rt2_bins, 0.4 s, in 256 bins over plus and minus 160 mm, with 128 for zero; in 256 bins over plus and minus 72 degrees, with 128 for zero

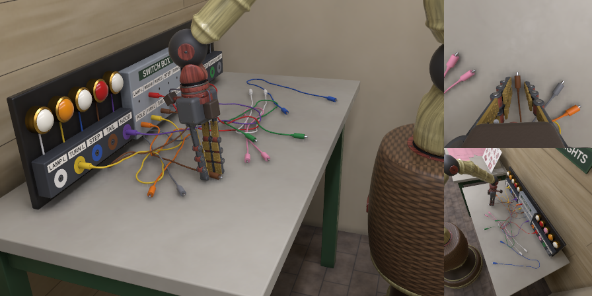R 543 246 823, -13 2 -99, 22 98 0, 29. Base. Camera 127 1161 1331, 35 -84 -42, -93 -37 -4

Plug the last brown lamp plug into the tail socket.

0 129 128 128 128 128 128 244 128 128 128
